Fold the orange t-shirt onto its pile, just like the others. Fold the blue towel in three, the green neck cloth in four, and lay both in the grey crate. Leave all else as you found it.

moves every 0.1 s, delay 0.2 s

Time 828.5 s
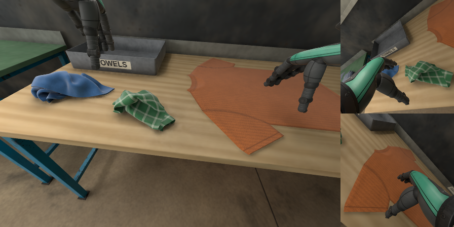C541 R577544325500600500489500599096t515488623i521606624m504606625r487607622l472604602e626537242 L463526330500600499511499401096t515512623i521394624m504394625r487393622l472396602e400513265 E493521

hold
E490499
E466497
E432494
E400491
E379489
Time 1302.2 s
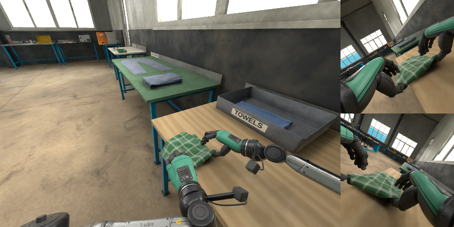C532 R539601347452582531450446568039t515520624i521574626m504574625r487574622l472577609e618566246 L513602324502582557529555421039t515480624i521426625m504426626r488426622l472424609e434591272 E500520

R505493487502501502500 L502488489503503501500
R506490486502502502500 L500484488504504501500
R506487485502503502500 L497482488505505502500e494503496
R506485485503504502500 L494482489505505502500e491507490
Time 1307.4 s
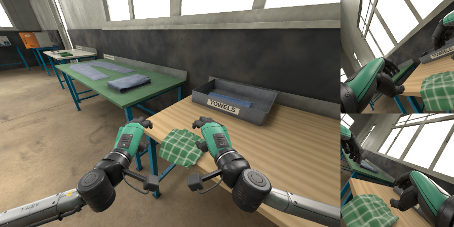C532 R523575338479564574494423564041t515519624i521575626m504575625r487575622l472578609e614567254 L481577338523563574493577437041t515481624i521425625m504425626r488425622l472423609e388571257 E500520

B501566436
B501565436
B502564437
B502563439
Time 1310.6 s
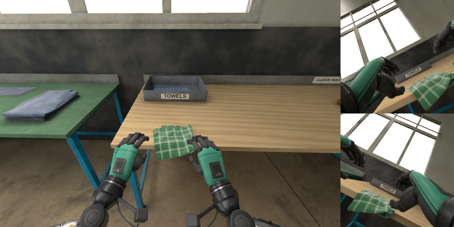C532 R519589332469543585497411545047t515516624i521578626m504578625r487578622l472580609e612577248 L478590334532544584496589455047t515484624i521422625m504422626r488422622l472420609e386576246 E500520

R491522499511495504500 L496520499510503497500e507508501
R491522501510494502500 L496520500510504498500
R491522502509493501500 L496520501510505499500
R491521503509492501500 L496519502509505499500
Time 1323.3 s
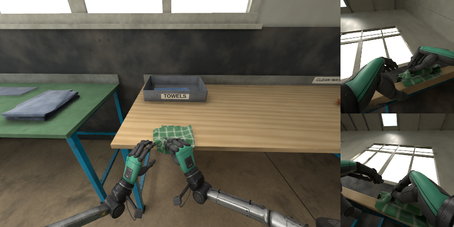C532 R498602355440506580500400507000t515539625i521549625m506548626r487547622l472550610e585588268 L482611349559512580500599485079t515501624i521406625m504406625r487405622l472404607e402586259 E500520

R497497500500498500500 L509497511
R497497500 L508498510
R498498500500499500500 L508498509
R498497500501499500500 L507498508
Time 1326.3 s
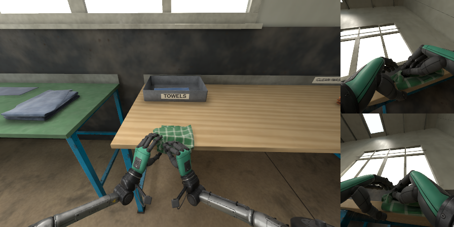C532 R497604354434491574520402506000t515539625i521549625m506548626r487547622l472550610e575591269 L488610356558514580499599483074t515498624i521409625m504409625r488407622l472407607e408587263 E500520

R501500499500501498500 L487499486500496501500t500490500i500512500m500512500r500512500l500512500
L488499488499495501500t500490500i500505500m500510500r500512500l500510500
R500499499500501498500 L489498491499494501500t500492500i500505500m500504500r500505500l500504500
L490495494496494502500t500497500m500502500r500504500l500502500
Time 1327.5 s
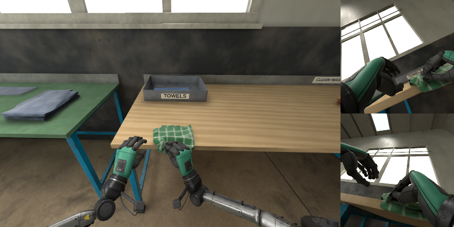C532 R497604353435497576511401506000t515539625i521549625m506548626r487547622l472550610e579589269 L473599346533535588498593464029t515475624i521431625m504431625r488430622l473428609e390581248 E500520

R501500498500501498500 L501488503489495502500
R501500498500501497500 L502491508488497502500
R501499498500501497500 L503492514487498502500
R500498498500501497500 L504492520487498502500
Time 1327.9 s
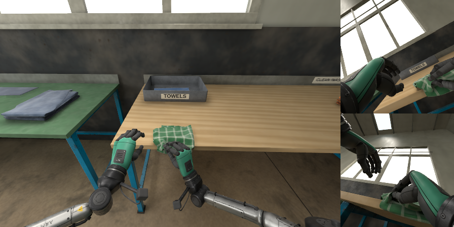C532 R497604353436500577508401506000t515539625i521549625m506548626r487547622l472550610e581589268 L472592347523549584498586450030t515476624i521430625m504430625r488431622l473428609e389578249 E500520

R501500498 L505493523487498502500
R501500498500500498500 L505494524487498502500
R501499498500501497500 L506495525488499501500
R501499498500501497500 L507496524488499501500
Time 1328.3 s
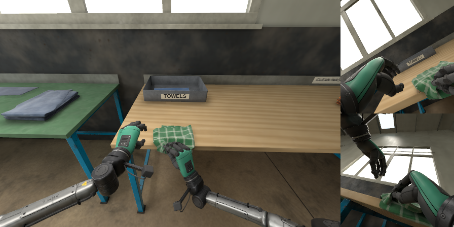C532 R498604352437503578504400506000t515539625i521549625m506548626r487547622l472550610e584588267 L474590355518567572498573432030t515476624i521430625m504430625r488431622l473428609e393576259 E500520

R501500497500501498500 L506497523489499501500e513490524
R502500497 L506500521490499501500e513490521
R501501497501501500500 L506502520492500500500e513494518
R501502496 L506505519493500500500e513496515
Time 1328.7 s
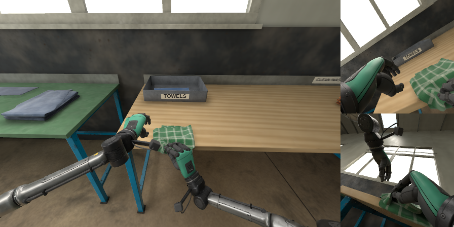C532 R498604351439505579500400507000t515539625i521549625m506548626r487547622l472550610e586588266 L476589366516579560497561421030t515476624i521430625m504430625r488431622l473428609e399572269 E500520

R501503496501501500500 L505508519494500500500
R502502496501501500500 L506507518494500500500
R501504496501501500500 L506509517494500500500
R501503497501501500500 L505509516495500500500
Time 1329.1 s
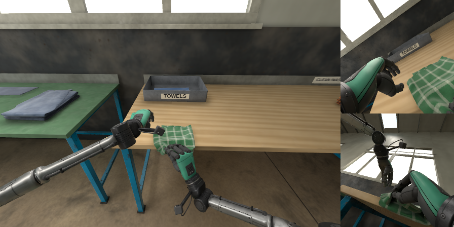C532 R499605349440504580500400505000t515539625i521549625m506548626r487547622l472550610e586589265 L479592374515585551497552414030t515476624i521430625m504430625r488431622l473428609e405571275 E500520

R500502498501501500500 L505510515495500500500
R500502498 L505509514496500500500
R500502498 L504508512497500500500
L502504507498499500500
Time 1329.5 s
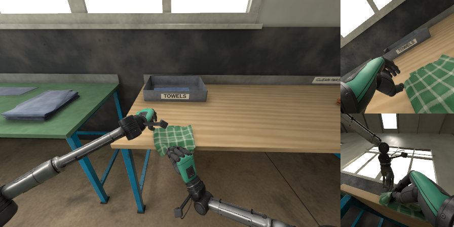C532 R499607348441503581500400504000t515539625i521549625m506548626r487547622l472550610e585590265 L481597381515589543497544410030t515476624i521430625m504430625r488431622l473428609e411570280 E500520

hold
L500499499500500500500
hold
L500500500
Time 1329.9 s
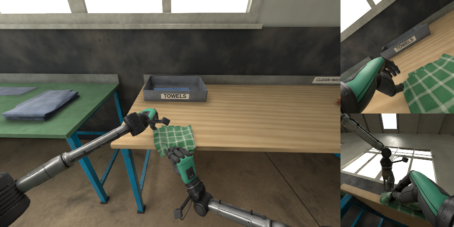C532 R499607348441503581500400504000t515539625i521549625m506548626r487547622l472550610e585590265 L482599383515590541498542409030t515476624i521430625m504430625r488431622l473428609e413570281 E500520

L500502500
L500505498
L500507497
L499507498
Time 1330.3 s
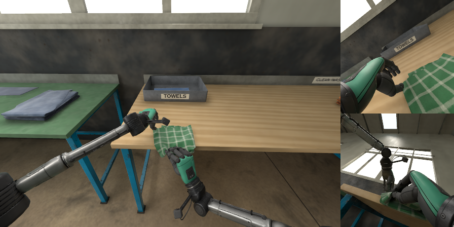C532 R499607348441503581500400504000t515539625i521549625m506548626r487547622l472550610e585590265 L482599383515590541497542409030t515476624i521430625m504430625r488431622l473428609e413570281 E500520

L499507498
L499507498501501500500
L499507497
L499506498
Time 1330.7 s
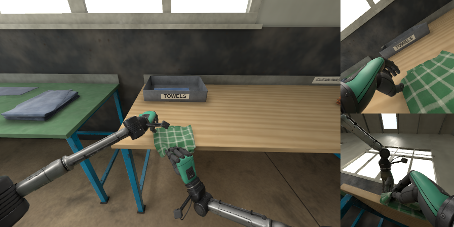C532 R499607348441503581500400504000t515539625i521549625m506548626r487547622l472550610e585590265 L482602382515590541497542409030t515476624i521430625m504430625r488431622l473428609e413572280 E500520

hold
hold
hold
L500500499
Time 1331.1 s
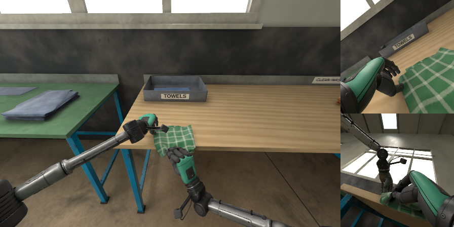C532 R499607348441503581500400504000t515539625i521549625m506548626r487547622l472550610e585590265 L482605382515590542497543410030t515476624i521430625m504430625r488431622l473428609e412573279 E500520

L500502499
L500503500
L500502500
L500502500
hold
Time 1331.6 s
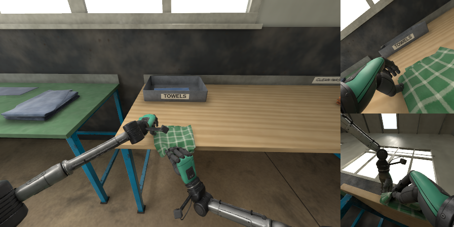C532 R499607348441503581500400504000t515539625i521549625m506548626r487547622l472550610e585590265 L482605382516590542497543410030t515476624i521430625m504430625r488431622l473428609e412573279 E500520

hold
L500502500t500501501
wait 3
L500501500t499503500
hold
Lt499504500
Lt500504501
hold
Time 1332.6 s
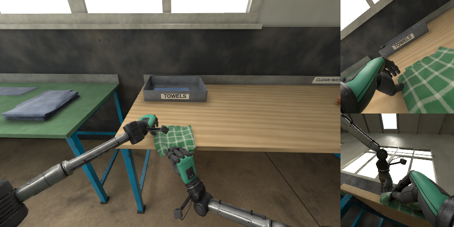C532 R499607348441503581500400504000t515539625i521549625m506548626r487547622l472550610e585590265 L482606382516590542497543410029t515474624i521430625m504430625r488431622l473428609e412573279 E500520

Lt500504501
L500501501t499505501
R500500502 L500501502
R501499503 L501502503
R501499504 L501502504
R500499504 L501502505t500504500
R500499504 L502503506
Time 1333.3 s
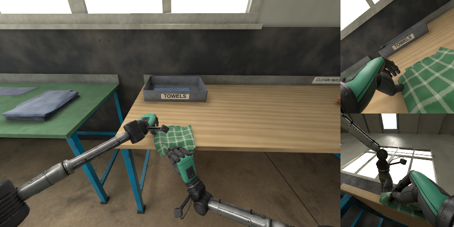C532 R500607349441503581500400504000t515539625i521549625m506548626r487547622l472550610e585590265 L482605382516590542497543410030t515476625i521430625m504430625r488431622l473428609e413573279 E500520

R500498505 L502503506
R500498505 L501502507
R501499505 L502502507
R501499505 L502503507t500502500
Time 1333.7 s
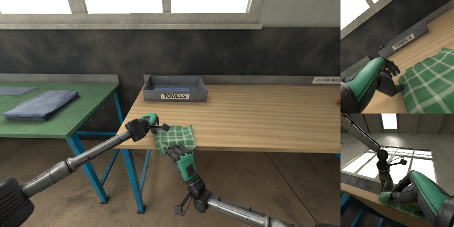C532 R500606351441503581500400504000t515539625i521549625m506548626r487547622l472550610e584589266 L483605385515590541497542410031t515477624i521430625m504430625r488431622l473428609e415573281 E500520

R500499505 L502503506
R500499504 L501502506t500501501
R500499504 L501502506
R501499504 L502502505
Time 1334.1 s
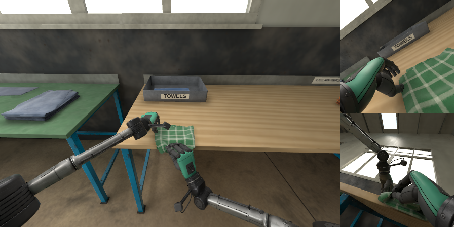C532 R500606353441503581500400504000t515539625i521549625m506548626r487547622l472550610e584589267 L483605387516590542497542410031t515477624i521430625m504430625r488431622l473428609e417572282 E500520

R501499504 L502502505
R501499503 L501502505
R500499502
L500502502
